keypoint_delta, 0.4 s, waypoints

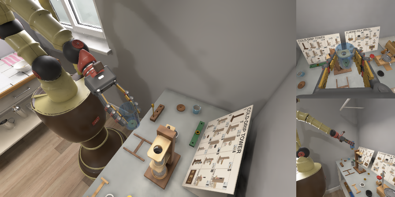R -98 402 303, 60 57 -56, -68 0 -73, 56. Base. Camera 838, -6 74 68, 100 8 0

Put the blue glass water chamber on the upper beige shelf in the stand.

R528510458497500500511500508 B499500500
